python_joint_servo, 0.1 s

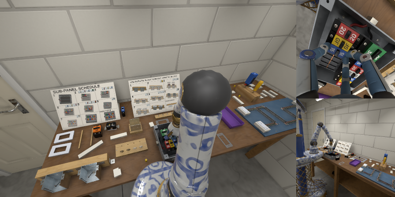R joints 10 14 -13 137 5 32 -27, 331 -115 956, -4 1 -100, 100 0 -4, 27, tips 0 -50 149, 6 4 145, -6 4 145. Torso joints 593. Base. Camera 21 130 1624, 72 -18 -67, -25 -97 0
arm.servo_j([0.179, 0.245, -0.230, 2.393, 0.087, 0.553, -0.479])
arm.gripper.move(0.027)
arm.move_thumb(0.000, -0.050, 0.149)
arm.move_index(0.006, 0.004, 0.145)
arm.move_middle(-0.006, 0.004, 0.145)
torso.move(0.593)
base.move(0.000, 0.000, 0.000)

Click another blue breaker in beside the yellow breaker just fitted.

arm.servo_j([0.178, 0.240, -0.229, 2.391, 0.089, 0.553, -0.477])
arm.gripper.move(0.014)
arm.move_thumb(0.000, -0.044, 0.149)
arm.move_index(0.010, 0.007, 0.145)
arm.move_middle(-0.010, 0.007, 0.145)
